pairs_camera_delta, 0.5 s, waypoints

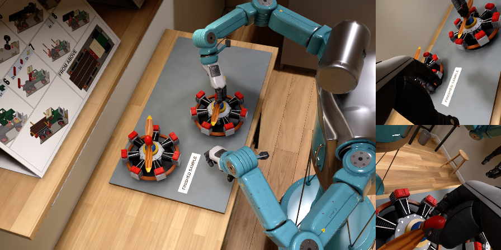R 115 -111 1638, 7 58 81, 25 77 -58, 19, tips 15 31 124, 22 64 125, 4 66 125. L 107 141 1392, 7 59 80, 59 62 -51, 63, tips 15 -8 124, 21 -86 125, 4 -86 126. Base. Camera 1427, -7 -59 -81

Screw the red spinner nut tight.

R: position x=+2 y=+1 z=-1 rotation rx=+4.1 ry=+33.4 rz=+46.7 grip=-15 thumb thumb_x=+1 thumb_y=+10 thumb_z=-3 index index_x=-1 index_y=-9 index_z=-3 middle middle_x=+0 middle_y=-5 middle_z=-2 | L: position x=+0 y=-1 z=+1 rotation rx=-0.1 ry=+0.0 rz=+0.0 grip=+1 thumb thumb_x=+0 thumb_y=+0 thumb_z=+0 index index_x=+0 index_y=+0 index_z=+0 middle middle_x=+0 middle_y=+0 middle_z=+0 | base forward=+0 left=+0 turn_left=+0.0
